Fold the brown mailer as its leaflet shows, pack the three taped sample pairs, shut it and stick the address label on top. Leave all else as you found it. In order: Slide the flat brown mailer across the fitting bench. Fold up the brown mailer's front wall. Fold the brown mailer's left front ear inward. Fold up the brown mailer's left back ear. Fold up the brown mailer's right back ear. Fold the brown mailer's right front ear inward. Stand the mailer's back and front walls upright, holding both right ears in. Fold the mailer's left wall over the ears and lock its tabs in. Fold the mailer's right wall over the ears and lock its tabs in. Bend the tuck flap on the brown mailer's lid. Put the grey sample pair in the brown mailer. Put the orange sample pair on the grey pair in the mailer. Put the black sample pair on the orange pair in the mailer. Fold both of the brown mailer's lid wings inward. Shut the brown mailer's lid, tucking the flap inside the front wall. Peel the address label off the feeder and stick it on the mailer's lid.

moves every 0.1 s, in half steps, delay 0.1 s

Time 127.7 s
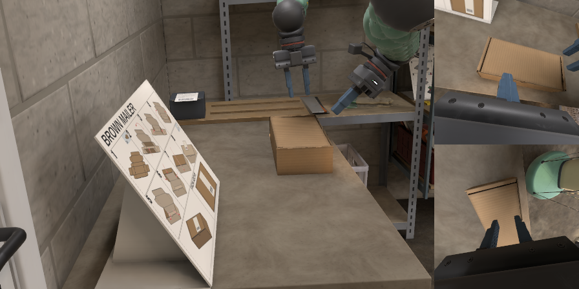C518 R552583578510599488599489498034e591487696 L568586544429571502503500600000e571509429

R500496471482496497500e494508493
R497494466481496497500e492508492
R496496462477496498500e491510490
R492494457473496499500e495514495
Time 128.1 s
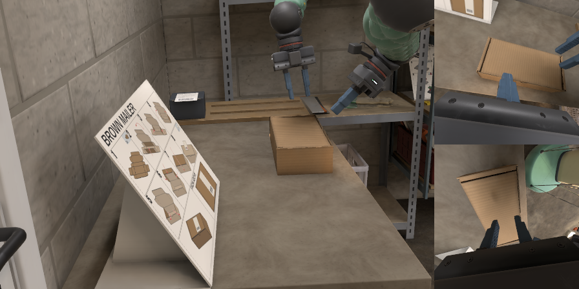C518 R551583572513596475599487502034e590487695 L568586544429571502503500600000e571509429

R487492454469498500500e495518495
R482488449466500503500e495514495
R475482447462500504500e492510492
R469480446462502506500e492520492
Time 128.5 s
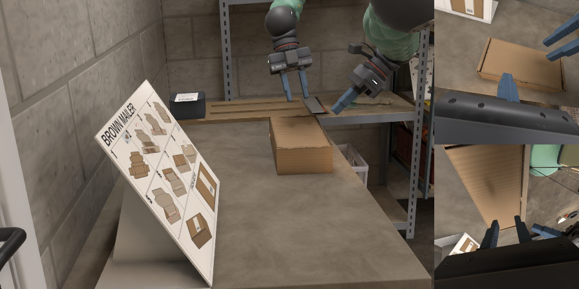C518 R548581563513589456599488506034e590488695 L568586544429571502503500600000e571509429

R456474448461506511500e492518492
R447474452461510515500e495524495
R434464458460514519500e495518495
R424466467462520521500e495524495
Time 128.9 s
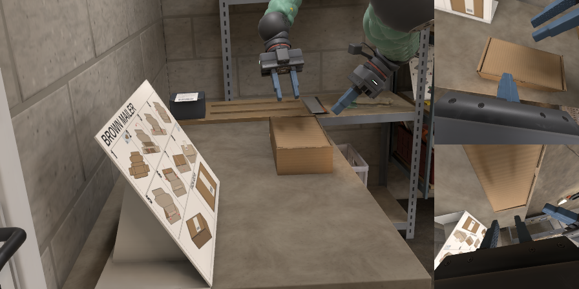C518 R537576552503571430600499503034e589490695 L568586544429571502503500600000e571509429

R414464476465524524500e495526495
R404468489468528528500e495530495
R395468502471534531500e495528495
R389472518478538533500e494528493 Le501496498
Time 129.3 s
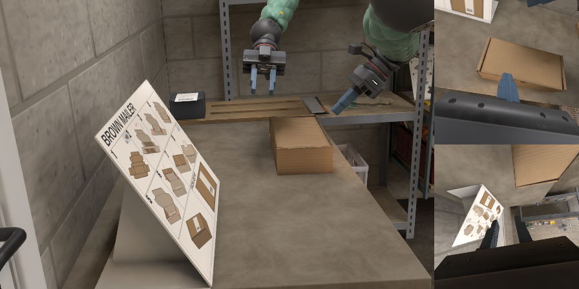C518 R518569548478551416598515484034e589491694 L568586544429571502503500600000e571509429

R385480534484542533500e492532492 Le501500498
R385484549492546531500e491532490
R386488561498550532500e491530490
R393498571504552530500e485534483
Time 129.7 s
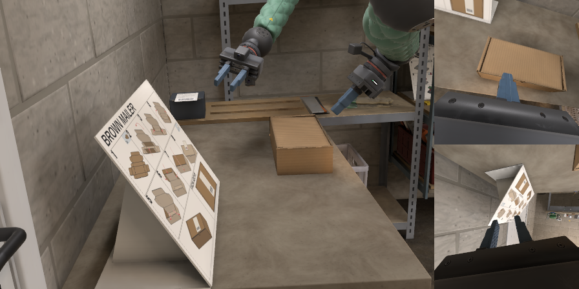C518 R493566556444534424582533454034e588494693 L568586544429571502503500600000e571509429

R402504575510552528500e481528478
R412508580515554525500e477526471
R424514585520554521500e477530469
R438516590525552516500e480528472
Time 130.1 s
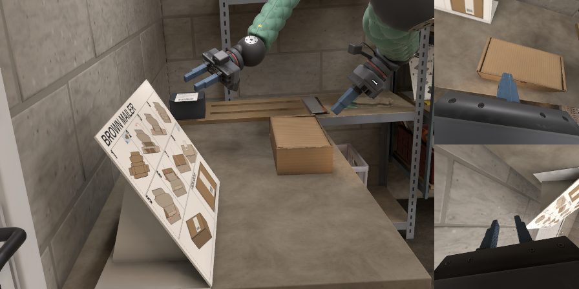C518 R472568573415525454552552432034e586498691 L568586544429571502503500600000e571509429

R450520597528552511500e480522472
R461522600531552508500e479522470
R473522599533550505500e479524470
R486522597534548501500e479518469
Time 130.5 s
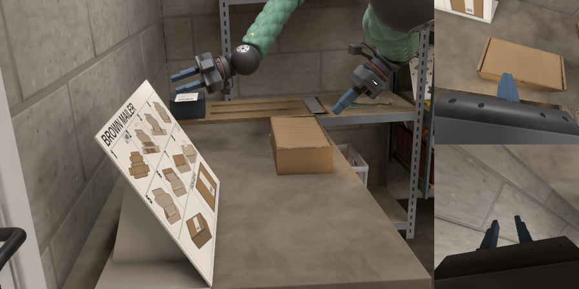C518 R462572594403524493522569431034e583501687 L568586544429571502503500600000e571509429

R500528596534548495500e478526467
R508522589535546492500e481522470
R516522581534542488500e481526470
R521520577532540487500
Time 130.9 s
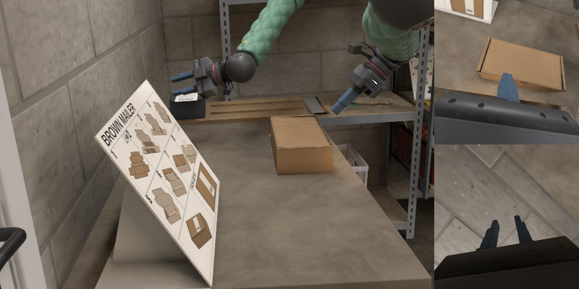C518 R461578614408524531504584446034e581504684 L568586544429571502503500600000e571509429

R527516567529538486500
R531514560527536484500
R533510551525532485500e487522477
R535508544523528485500e487526477
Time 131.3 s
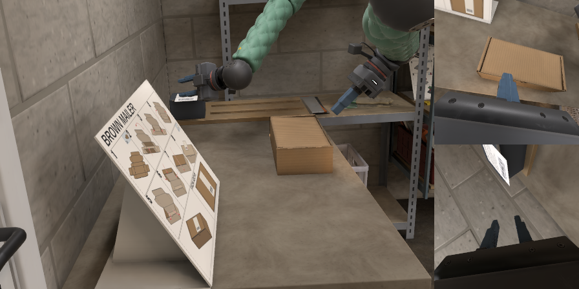C518 R467582628422524558502593464034e579505681 L568586544429571502503500600000e571509429

R533508538520526484500e487524477
R529502531519522484500
R528502525515520487500
R524498520512516490500
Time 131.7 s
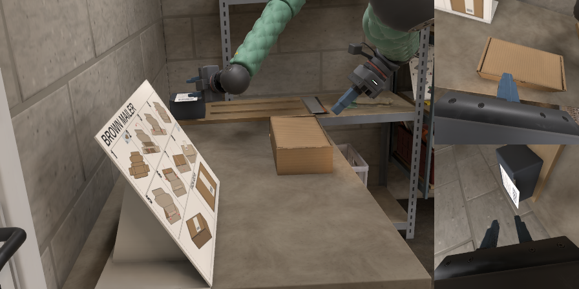C518 R473584636436522574508597477034e579507679 L568586544429571502503500600000e571509429

R520500513510512491500
R515498510507510494500
R510498506505506496500
hold
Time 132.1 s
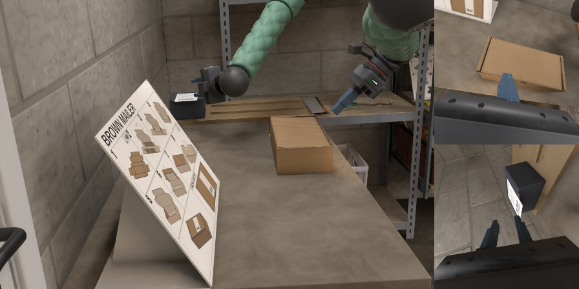C518 R476585639444521580511598482034e578507678 L568586544429571502503500600000e571509429

hold
hold
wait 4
R497520505 L481490497499502475525
R491544513 L459480495498502449500
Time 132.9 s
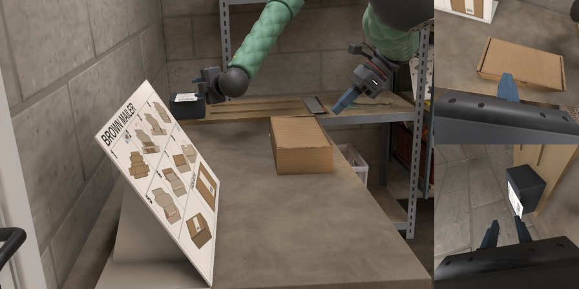C518 R476585640445521581512598483034e578508678 L568586544431572502503501600000e572507427

R487550520 L450470493497500437500e519440457
R486540525500498500500 L448468498498500434500e511446474
R483520528e494518487 L438470509499502436500e500466500
R483508530e498520492 L425470521500502440500e486484525
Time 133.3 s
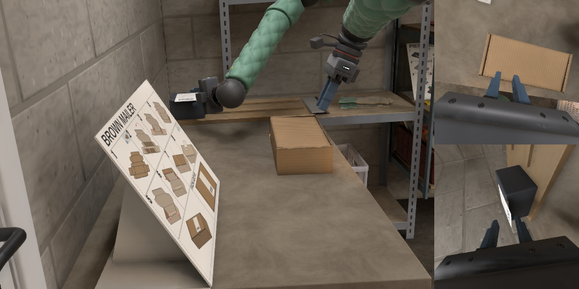C518 R474594644444520581512598483034e578513677 L558582543464593500504501600025e574498422

R486498523 L414480542500500456500e467504555
R494496514500500500466 L410492556499500475500e463516575
R497496505 L431502550e468520565
L460502530e480510547
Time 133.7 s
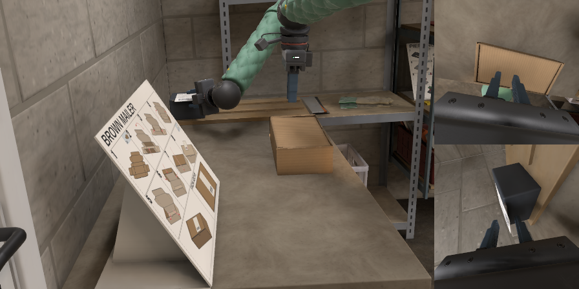C518 R470596648444521580512598483034e578514678 L540578551496600500505500600025e570496430

R503486497 L485500513e488512524
R505476496 Le494512510
R507466494
R509456489 L503496497500500500500
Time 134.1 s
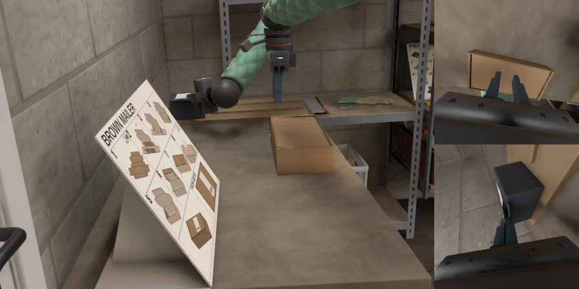C518 R470593649444520580511598483000e579512679 L534579555496600500505500600025e568497436

R512446484
R514446482
R512460482
R509474487
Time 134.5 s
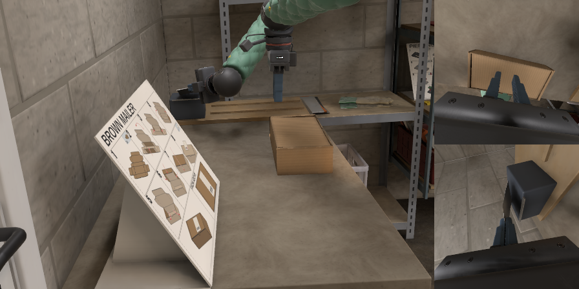C518 R472584646444521580512598483000e579507681 L534579555496600500505500600025e568497436

hold
R503494497
hold
hold
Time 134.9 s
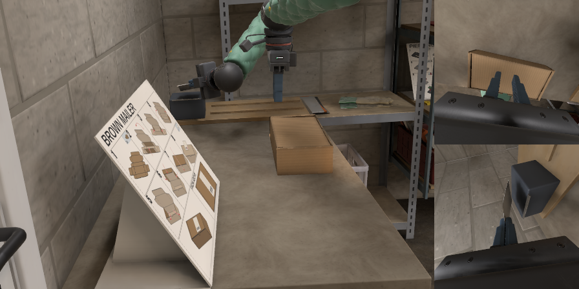C518 R473582645444521580512598483000e579506681 L534579555496600500505500600025e568497436

hold
hold
L501498498
hold
L501498498
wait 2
R543494467500484500500
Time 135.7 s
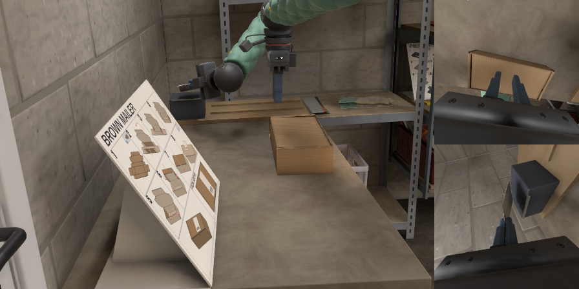C518 R473582645444521580512598483000e579506681 L534579555496600500505500600025e568497436

R584492435500466500500
R603492422500458500500
R600490420500458500500
R602492418500458500500e514482519
